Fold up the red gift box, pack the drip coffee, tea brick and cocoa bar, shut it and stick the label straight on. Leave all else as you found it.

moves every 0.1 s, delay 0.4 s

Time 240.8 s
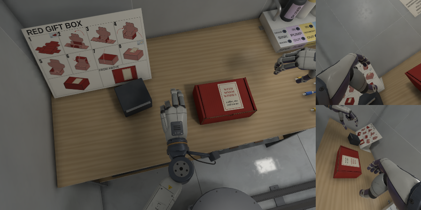C568 R614678346481598507409479535070t515505624i521589625m504589625r487590622l472591609e701588300 L517680321493564577505577436070t515496624i524411625m506411625r490460566l479461559e475664199

done
